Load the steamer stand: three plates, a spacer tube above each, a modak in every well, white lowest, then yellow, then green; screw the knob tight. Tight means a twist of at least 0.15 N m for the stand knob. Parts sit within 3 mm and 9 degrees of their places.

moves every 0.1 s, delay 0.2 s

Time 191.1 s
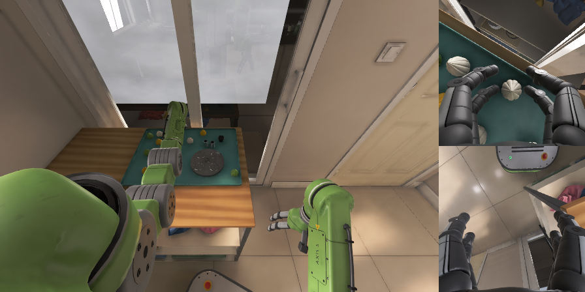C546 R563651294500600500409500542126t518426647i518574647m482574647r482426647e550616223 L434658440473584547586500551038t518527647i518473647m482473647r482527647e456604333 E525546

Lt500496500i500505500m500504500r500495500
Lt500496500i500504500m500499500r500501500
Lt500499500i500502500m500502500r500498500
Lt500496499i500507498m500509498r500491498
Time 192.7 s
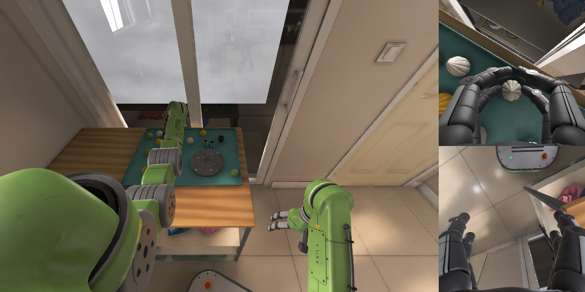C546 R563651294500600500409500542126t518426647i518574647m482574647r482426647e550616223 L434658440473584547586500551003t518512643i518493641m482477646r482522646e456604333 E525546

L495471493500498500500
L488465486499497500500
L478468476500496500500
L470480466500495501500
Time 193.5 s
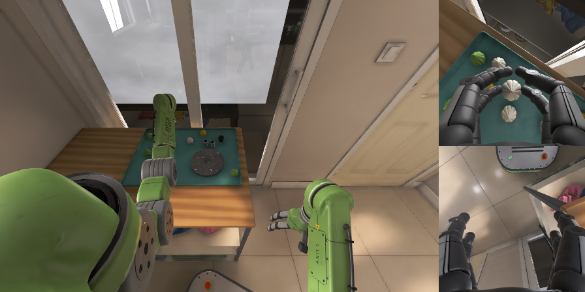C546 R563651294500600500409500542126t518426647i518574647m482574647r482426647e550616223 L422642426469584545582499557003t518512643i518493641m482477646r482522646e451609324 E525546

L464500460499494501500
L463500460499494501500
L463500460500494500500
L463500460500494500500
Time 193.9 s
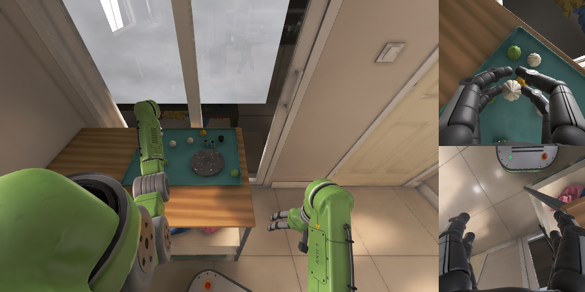C546 R563651294500600500409500542126t518426647i518574647m482574647r482426647e550616223 L406642410466584542577500564003t518512643i518493641m482478646r482522646e446616313 E525546

L463501460499494501500
L464500460499494501500
L464500460499494500500
L464500460499494500500
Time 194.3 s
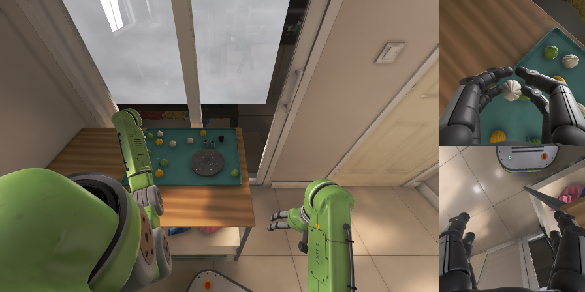C545 R563651294500600500409500542126t518426647i518574647m482574647r482426647e551616223 L390642393462584539571500570003t518512643i518493641m482478646r482522646e442620304 E525546

L464499460500494500500
L465499461500494500500
L465500461499494500500
L465500461499494501500
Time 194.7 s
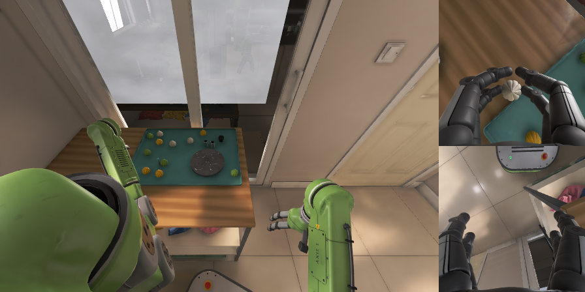C545 R563651294500600500409500542126t518426647i518574647m482574647r482426647e551616223 L374642376459584536565500576003t518512643i518493641m482478646r482522646e438623295 E525546

L464499460500494501500
L464499460500495500500
L465500460500495500500
L465500461500495500500
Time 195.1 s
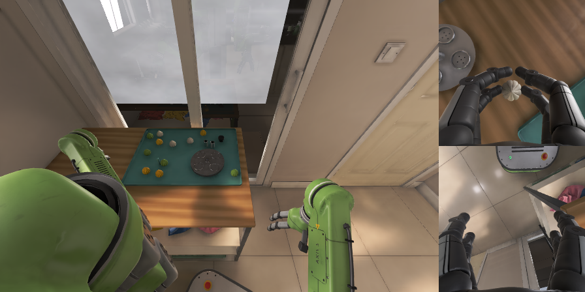C545 R563651294500600500409500542126t518426647i518574647m482574647r482426647e551616223 L359643360456584532559500581003t518512643i518493641m482478646r482522646e434624289 E525546

L464499461500496500500
L465499461499497501500
L466499462
L470499466
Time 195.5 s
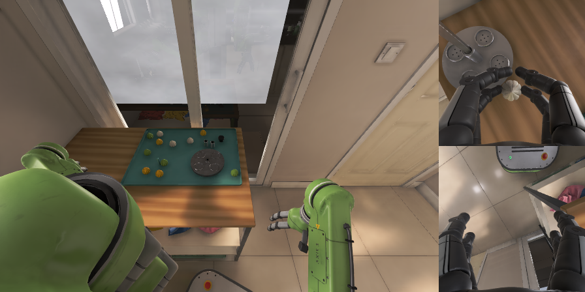C545 R563651294500600500409500542126t518426647i518574647m482574647r482426647e551616223 L343643343455584529553499585003t518512643i518493641m482478646r482522646e428623284 E525546

L478499474
L486499483
L494499492
L499499497
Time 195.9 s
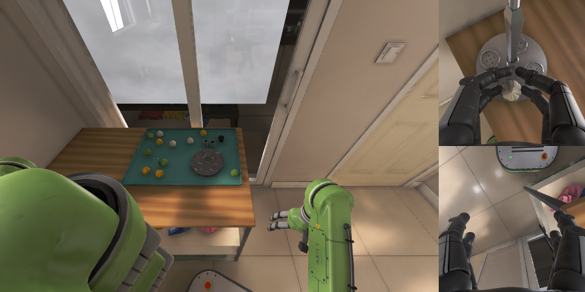C545 R563651294500600500409500542126t518426647i518574647m482574647r482426647e551616223 L330643329454584528552500585003t518512643i518493641m482478646r482522646e423622281 E525546

hold
hold
L501499500
hold
L501500500
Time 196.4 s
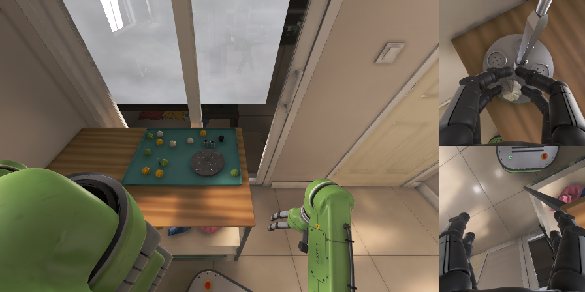C545 R563651294500600500409500542126t518426647i518574647m482574647r482426647e551616223 L328643327453584528552501585003t518512643i518493641m482478646r482522646e421622280 E525546

L501500500
hold
L501499500
hold
hold
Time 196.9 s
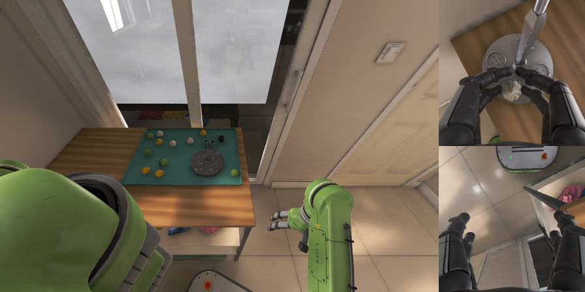C545 R563651294500600500409500542126t518426647i518574647m482574647r482426647e551616223 L329643327453584528552501585003t518512643i518493641m482478646r482522646e422622280 E525546

L500503498501500500500
L500508498
L501513498
L501514499
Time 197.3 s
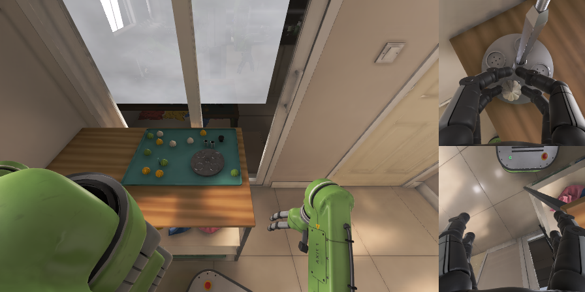C545 R563651294500600500409500542126t518426647i518574647m482574647r482426647e551616223 L328645327453584528552500585003t518512643i518493641m482478646r482522646e422622280 E525546

L501512499
L501510499
L501506499
hold
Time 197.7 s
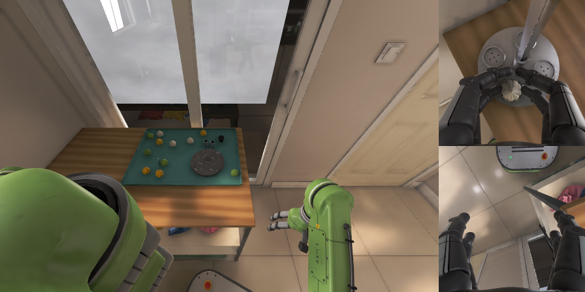C545 R563651294500600500409500542126t518426647i518574647m482574647r482426647e551616223 L329650327454584528552500585003t518512643i518493641m482478646r482522646e423624279 E525546

hold
hold
hold
L500498499
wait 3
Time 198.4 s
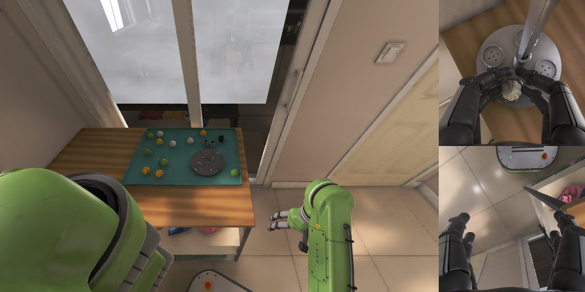C545 R563651294500600500409500542126t518426647i518574647m482574647r482426647e551616223 L328651327453584528552500585003t518512643i518493641m482477646r482522646e424625279 E525546

Lt500512504i500493503m500496500r500504500
hold
Lt500511502i500493502m500497499r500503499
Lt500508500i500493502m500496499r500504499
Lt500506500i500493502m500496500r500504500
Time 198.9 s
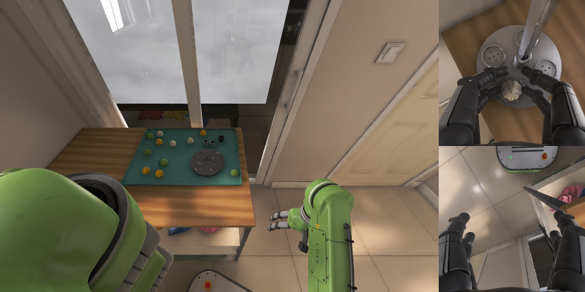C545 R563651294500600500409500542126t518426647i518574647m482574647r482426647e551616223 L328651327453584528552500585019t518523646i518487644m482475646r482525646e423625279 E525546

Li500493502m500497501r500503501
Li500494501
Li500495501
Li500495500
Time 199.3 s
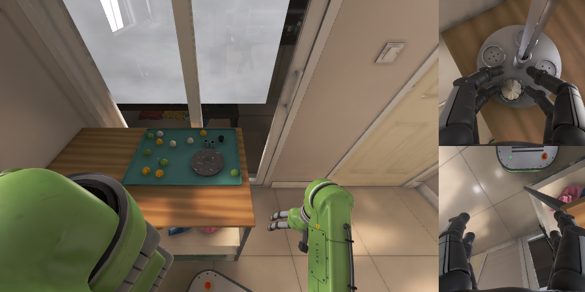C545 R563651294500600500409500542126t518426647i518574647m482574647r482426647e551616223 L328651327454584528552500585034t518529646i518479646m482471646r482529646e423625279 E525546

Li500495500
Li500495500
hold
L501498499
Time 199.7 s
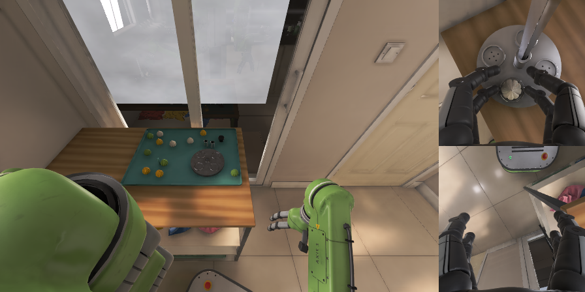C545 R563651294500600500409500542126t518426647i518574647m482574647r482426647e551616223 L328651327454584528552500585040t518530646i518473646m482470646r482529646e423625279 E525546

L501492499
L502485502
L509479512
L518478523
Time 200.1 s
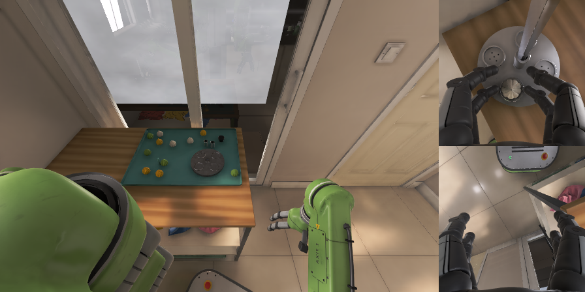C545 R563651294500600500409500542126t518426647i518574647m482574647r482426647e551616223 L329649327453584528552500585042t518530646i518471646m482470646r482529646e423625279 E525546

L526484533
L530493539500501500500
L532498541501502501500
L532501541502503502500
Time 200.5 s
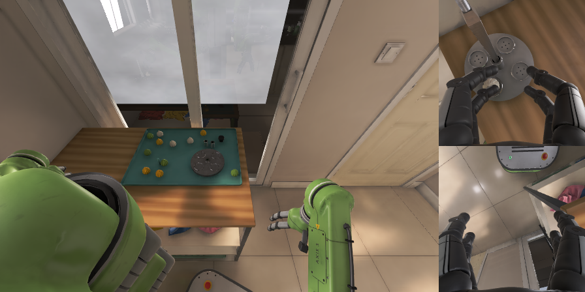C545 R563651294500600500409500542126t518426647i518574647m482574647r482426647e551616224 L337642339453584529552500585043t518530646i518471646m482470646r482529646e425622283 E525546

L532501541502503502500
L531500541502503502500
L532500540502503502500
L532501540502503502500
